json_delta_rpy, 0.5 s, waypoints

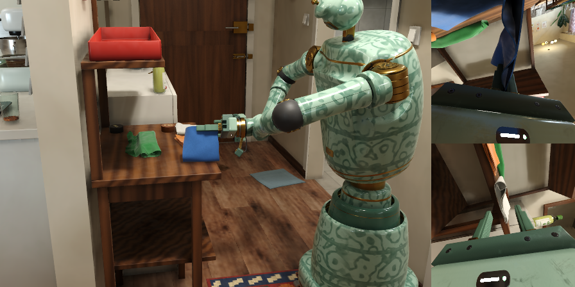R 497 -374 784, 100 0 0, 0 -2 100, 49. L 622 -36 889, 99 -10 0, 9 86 50, 3. Base. Camera 848 1419 1324, -18 -93 -31, -98 19 0

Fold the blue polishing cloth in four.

{"right": {"position": {"x": 0.1, "y": 0.2, "z": 0.0}}, "left": {"position": {"x": -3.8, "y": -27.7, "z": -20.4}, "rotation": {"roll": 18.3, "pitch": -1.5, "yaw": -0.5}, "grip": 0.00}, "base": {"forward": 0.0, "left": -0.1, "turn_left": 0.0}}
